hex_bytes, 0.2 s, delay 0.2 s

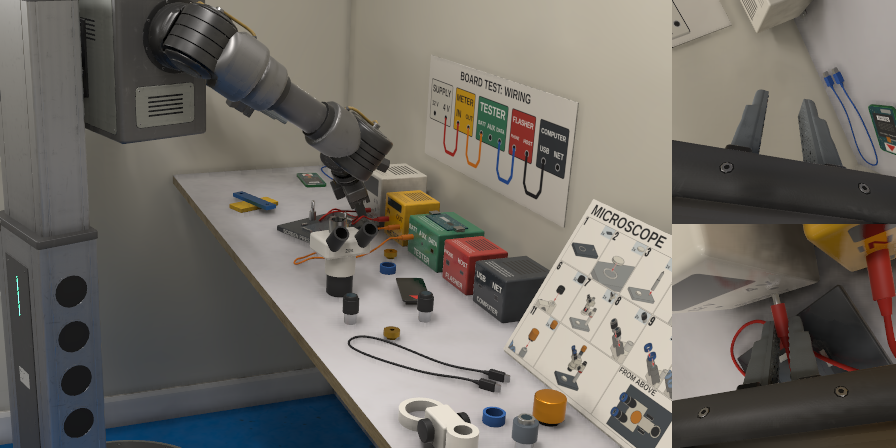R 80 672 2165, 26 82 51, 32 42 -85, 11. L -107 483 2345, 87 50 2, -44 74 51, 29. Base. Camera 716, 1 31 95, 100 -3 0

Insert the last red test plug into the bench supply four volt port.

8547FE81E800800800FF3800800800800800800BB8800800800
